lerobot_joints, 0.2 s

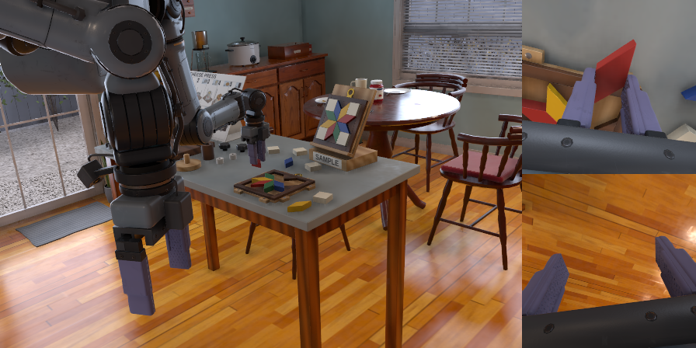R joints -32 107 14 119 -67 4 127, 356 -448 280, 0 0 -100, 0 100 0, 94. L joints 4 6 86 89 -36 -97 -75, 140 657 65, 0 0 -100, 43 90 0, 30. Torso joints 689. Base. Camera 646 -936 607, -28 90 -34, 96 28 -7
{"right_j1.pos": -31.8, "right_j2.pos": 106.8, "right_j3.pos": 14.3, "right_j4.pos": 119.1, "right_j5.pos": -67.0, "right_j6.pos": 3.6, "right_j7.pos": 126.6, "right_grip.pos": 100, "left_j1.pos": 4.5, "left_j2.pos": 6.1, "left_j3.pos": 86.0, "left_j4.pos": 88.9, "left_j5.pos": -36.5, "left_j6.pos": -96.5, "left_j7.pos": -75.2, "left_grip.pos": 32, "t1.pos": 688.9, "forward.pos": 0.0, "left.pos": 0.0, "turn_left.pos": 0.0}

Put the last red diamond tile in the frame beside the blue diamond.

{"right_j1.pos": -31.8, "right_j2.pos": 106.7, "right_j3.pos": 14.3, "right_j4.pos": 119.1, "right_j5.pos": -67.0, "right_j6.pos": 3.6, "right_j7.pos": 126.5, "right_grip.pos": 100, "left_j1.pos": 4.2, "left_j2.pos": 2.4, "left_j3.pos": 78.8, "left_j4.pos": 93.2, "left_j5.pos": -29.8, "left_j6.pos": -97.2, "left_j7.pos": -62.8, "left_grip.pos": 0, "t1.pos": 688.9, "forward.pos": 0.0, "left.pos": 0.0, "turn_left.pos": 0.0}
